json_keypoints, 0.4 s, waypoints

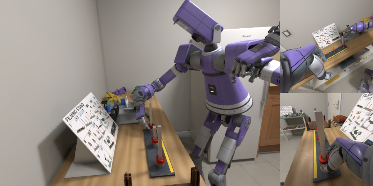R 436 -117 851, -36 46 -81, 79 61 -1, 27, tips 14 18 124, 15 76 125, 6 44 74, -10 40 66. L 258 294 1163, -13 -22 -97, -86 50 0, 29, tips 15 -16 124, 15 -78 125, 7 -43 74, -10 -40 66. Base. Camera 858 626 1283, -43 -87 -25, -89 46 -6
{"right": {"points": [479.5, -171.9, 949.1, 417.8, -131.5, 851.5, 455.1, -102.7, 851.3], "thumb": [14.4, 17.6, 124.2], "index": [15.1, 75.9, 125.2], "middle": [6.5, 43.6, 73.8], "ring": [-9.8, 40.0, 65.6]}, "left": {"points": [273.7, 319.6, 1279.5, 237.1, 306.2, 1163.3, 279.8, 281.2, 1163.3], "thumb": [14.8, -16.0, 124.0], "index": [14.8, -77.6, 125.2], "middle": [6.6, -43.4, 74.1], "ring": [-9.8, -40.2, 66.2]}, "base": [0.0, 0.0, 0.000]}

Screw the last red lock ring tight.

{"right": {"points": [506.3, -126.0, 951.6, 433.0, -134.0, 854.6, 440.8, -92.0, 854.6], "thumb": [14.9, 19.2, 124.2], "index": [15.1, 74.2, 125.2], "middle": [6.5, 43.6, 74.5], "ring": [-9.8, 40.0, 65.7]}, "left": {"points": [274.1, 319.9, 1279.3, 237.5, 306.3, 1163.2, 280.2, 281.4, 1163.2], "thumb": [14.2, -15.5, 124.0], "index": [14.8, -77.7, 125.2], "middle": [6.6, -43.2, 73.8], "ring": [-9.9, -40.1, 65.4]}}
